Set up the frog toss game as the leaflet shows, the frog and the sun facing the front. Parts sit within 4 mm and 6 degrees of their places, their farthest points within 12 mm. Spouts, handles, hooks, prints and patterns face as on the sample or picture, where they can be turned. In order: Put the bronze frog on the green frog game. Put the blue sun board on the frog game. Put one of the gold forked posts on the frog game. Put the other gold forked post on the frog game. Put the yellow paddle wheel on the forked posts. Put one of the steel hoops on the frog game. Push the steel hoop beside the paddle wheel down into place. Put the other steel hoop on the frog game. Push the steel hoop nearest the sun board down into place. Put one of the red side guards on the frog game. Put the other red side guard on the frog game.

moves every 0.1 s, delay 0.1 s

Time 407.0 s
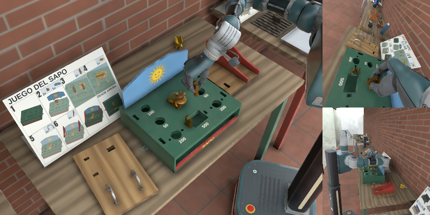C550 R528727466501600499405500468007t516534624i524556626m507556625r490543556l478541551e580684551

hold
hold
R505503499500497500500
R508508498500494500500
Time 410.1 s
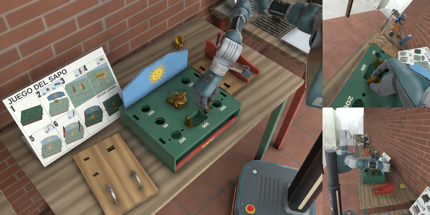C550 R540749464501600500423500436007t515534625i524556626m505556625r490543556l478541551e588697557

R501505499
R501504498t501519493
R500504499
R500504499
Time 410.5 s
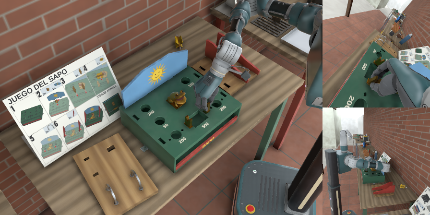C550 R540751464501600500423500436007t515534625i524556626m505556625r490543556l478541551e588698557

R501505499
R501507499
R501507499
R501507499
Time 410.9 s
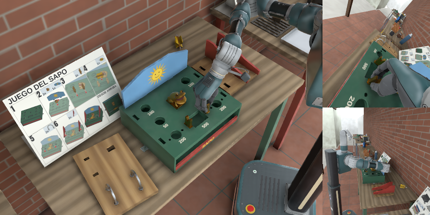C550 R540753464501600500423500436007t515534624i524556626m505556625r490543556l478541551e588699557

R501507499
R501507500
R501507500
R501506499
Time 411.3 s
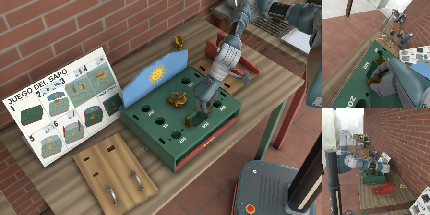C550 R540755464501600500423500436007t515534624i524556626m505556625r490543556l478541551e589700556

R501504499
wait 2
Rt500510497i499495498m500496498
Rt500501500i500500501m500499500
R501503499t500499500i500501500m500501500
Rt500499500i500502500m500502500
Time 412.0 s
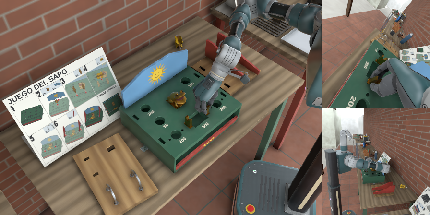C550 R540755464501600500423500436010t515532625i524556627m506557625r490543556l478541551e588701556

Rt500499500i500502500m500502500
Rt500498500i500503500m500503500
Rt501492499i500510499m500508500r500498504l500499503
Rt501494499m500508500r500499504
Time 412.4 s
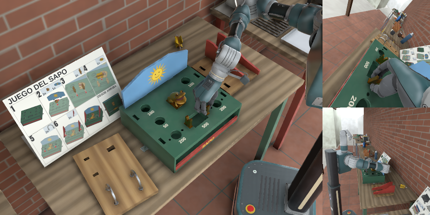C550 R541756464501600500423501436017t515529625i524561626m506561625r490542557l478541552e589701556

Rt500497500r500498507l501498506
R500498499m501502500
R501490499t500495500i500506500m501506500r500500503l500500503
R502480500t500490500i500511500m500512500r500500502l500500502
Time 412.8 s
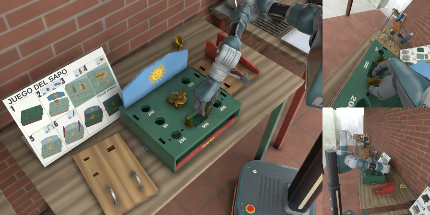C550 R541754464501600500423501436029t515525624i524569625m506568625r490541563l478539557e588700556

R506467504501501500500t500485500i500515500m500516500r500500502
R513461509501503500500t500487500i500512500m500513500e507475512
R525470520500507500500t500492500m500507500r500500501l501500501
R535484531500510500500
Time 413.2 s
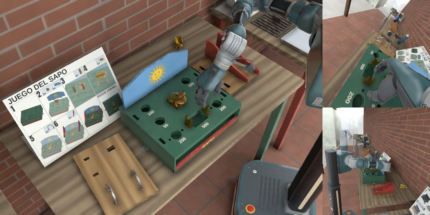C550 R546740469501600500420501440061t515509625i524584625m506585625r490541565l478539559e593692562

R533493540501511500500
R524497545501511500500
R511499550500509499500
R501499552500508499500e556488521
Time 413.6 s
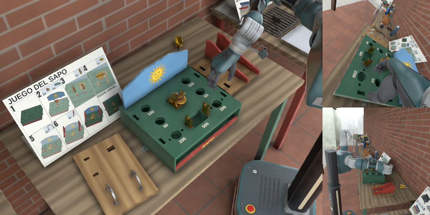C550 R557738489501600500412500453062t515508625i524585625m506585625r490541566l479539559e615690574

R493498553501507500500
R489498552501506500500
R487498551500505500500
R485499551500505500500
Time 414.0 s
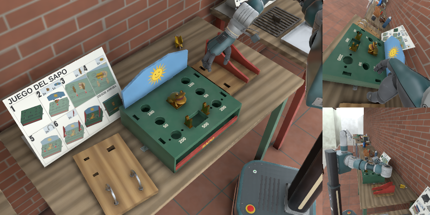C550 R553738512501600500407501462062t515508625i524585625m506585625r490541566l479539559e634686578

R483499551501505500500
R482498550501505500500
R481498549500505500500
R482498550500504500500
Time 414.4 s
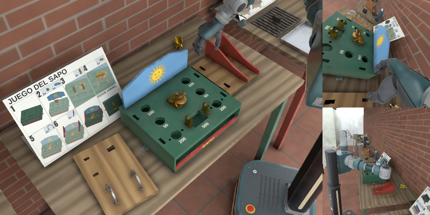C550 R545737535501600500405501469062t515508625i524585625m506585625r490541566l479539559e640685579

R482498550501504500500e500496500
R481498549501505501500
R480498548501505501500
R481499549500504500500
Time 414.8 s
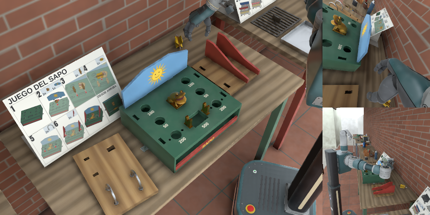C550 R537737557501600501403501476062t515508625i524585625m506585625r490541566l479539559e639684579

R481498550500504500500
R481498549501504500500
R482501549501504500500
R482505548501505501500
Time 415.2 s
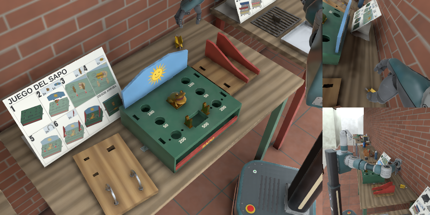C550 R528737580502600500402502481062t515508625i524585625m506585625r490541566l479539559e632686578

R483515545501505501500e474505496
R485526539501504500500
R489538529
R494547518500502501500
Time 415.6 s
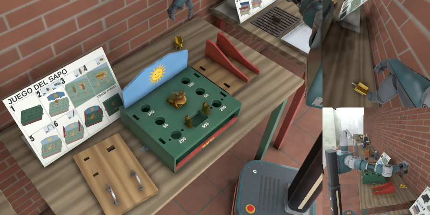C550 R522748597502600501401502487062t515508625i524585625m506585625r490541566l479539559e621690576

R498551508
R500549502
R501539499
R501526498e492512494
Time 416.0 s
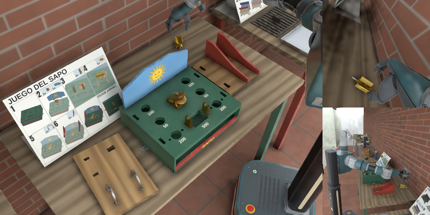C550 R521768600501600500401501488062t515508625i524585625m506585625r490541566l479539559e617699573

R501512498e495505496
Re497501498
hold
hold
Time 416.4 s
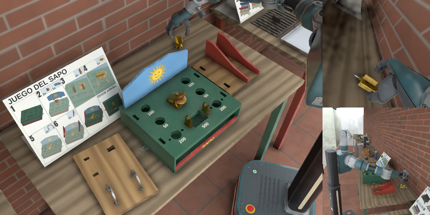C550 R521772600501600501401501488062t515508625i524585625m506585625r490541566l479539559e616700572

hold
hold
hold
R501498498
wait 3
R501506499t500506500i499495500m500495500
R501513499
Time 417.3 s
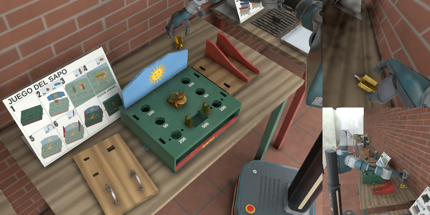C550 R521772600501600501401501488060t515509625i524584625m506584625r490541566l479539559e616700572

R500518498t500506500i500495500m500495500
R500518498t500504500i500495500m500495500
R501516499t500504500i500495500m500495500
R502514498t500504500i500495500m500495500
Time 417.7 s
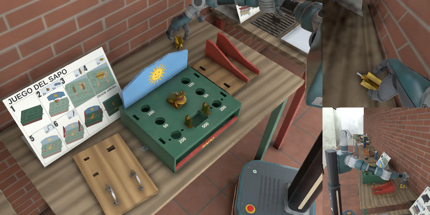C550 R521780600501600501401501488046t515516625i524577625m506577625r490541566l479539559e613705570

R501507498t500504500i500495500m500495500
Rt500504500i500495500m500495500
Rt500504500i500495500m500495500
Rt500505500i500495500m500495500
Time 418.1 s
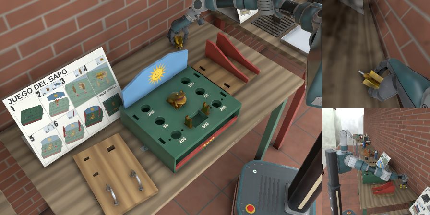C550 R521783600501600501401501488035t515521625i524570625m506571625r490541566l479539559e612706569

Rt500505500i500495500m500495500
Rt500505500i500495500m500495500
Rt500505500i500495500m500495500
Rt500505500i500495500m500495500
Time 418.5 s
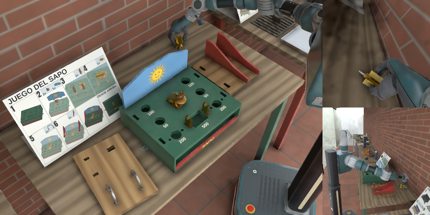C550 R521783600501600501401501488022t515527625i524564625m506564626r490541566l479539559e612706569

Rt500505500i500495500m500495500
Rt500500499i500495500m500495500
Ri500500499m500494500
Rt500504499i500498499m500499499
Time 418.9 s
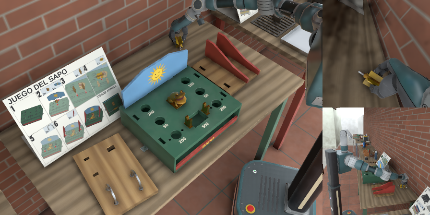C550 R521783600501600501401501488017t515527624i524560626m506558626r490541566l479539559e612706569

Rt501510498i499497499m500499498r500500499l500500499
Rt501512498i499495499m500499498r500500497l500500497
Rm500497499
Rt501507498i499494498r500500497l501500497
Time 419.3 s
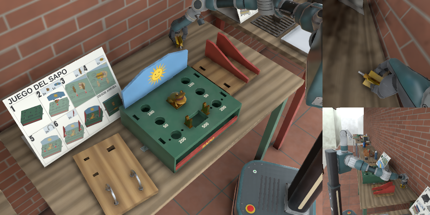C550 R521783600501600501401501488012t515532624i524560625m506558625r490541563l479539557e613706569

Rt501507499r500500497
Rl501501498
Rr500500497l500500498
hold
R501498499r500501497l500500498
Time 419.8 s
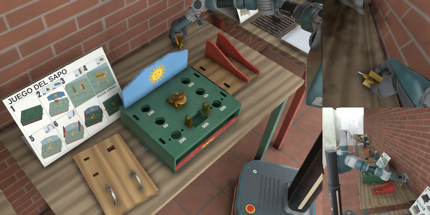C550 R521783600501600501401501488013t515531624i524560625m506558625r490541559l479540554e613706569

R501492499
R501484498
R502475497r499501499l500501499
R503468495
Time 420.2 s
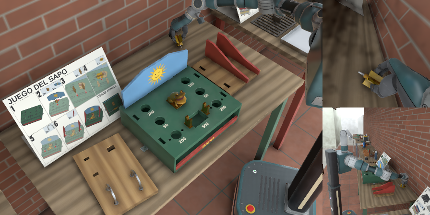C550 R521779600501600501401501488013t515532624i524560625m506558625r490541557l479540552e615703571

R505461486500502500500
R508459477501503500500r500501499l500501499e524475512
R512464466501504500500e528475511
R516473458500505500500e527480509
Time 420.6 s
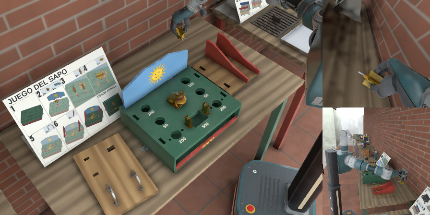C550 R523763593500600502400501491013t515532624i524560625m506558625r490542556l478541551e625693576

R518483453499506500500
R518489451499507500500
R518492450500507501500
R518493450500507501500
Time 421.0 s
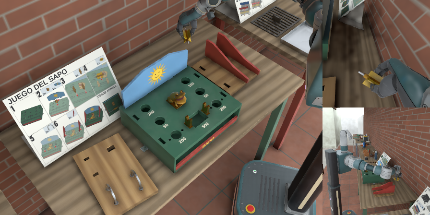C550 R531756573500600502400500500012t515532624i524560625m506558625r490543556l478542551e635688578

R519493450500507500500
R518492450500507500500
R518492450500506500500
R518493450499506501500
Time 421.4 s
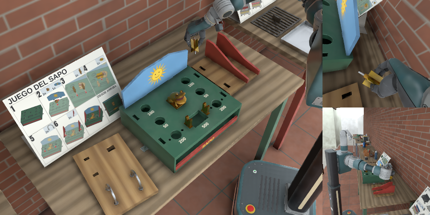C550 R538753552499600502401499510012t515532624i524560625m506558625r490543556l478542551e638689579

R517493450499507501500
R517492449500507500500e483504498
R515491449500508500500e474504496
R513491449500508501500e468506494
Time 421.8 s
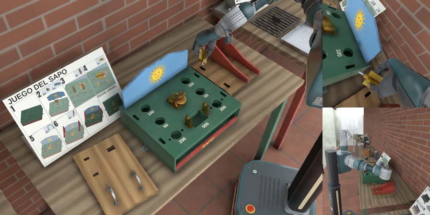C550 R545750530498600502402497520012t515532624i524560625m506558625r490543556l478542551e631691578

R512491449500508501500e459508489
R510491448500509500500
R507489448500510500500
R504488448501511501500
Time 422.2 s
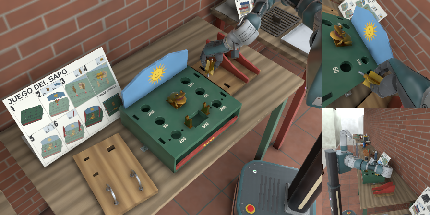C550 R549746508497600503406496533012t515532624i524560625m506558625r490543556l478542551e609695571

R500488448501512501500
R496487448500512500500e435500450
R490485450501513500500e438480448
R484483452501514501500e445467444
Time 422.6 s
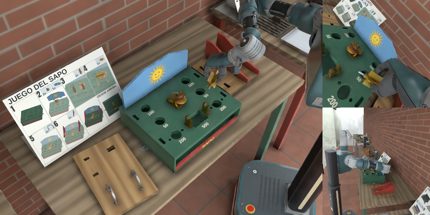C550 R548741486496600504413495549012t515532624i524560625m506558625r490543556l478542551e580695550

R480483454501515501500e455462443
R477484455501516501500e463461442
R476491456501516501500
R477501458501515501500e480468443
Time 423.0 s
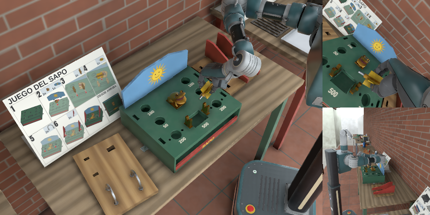C550 R538734467495600507427492568012t515532624i524560625m506558625r490543556l478542551e564681524

R484516471500510501500e488470454
R492525485500506502500e495482472
R498525495e497500486
R500516499e499505496
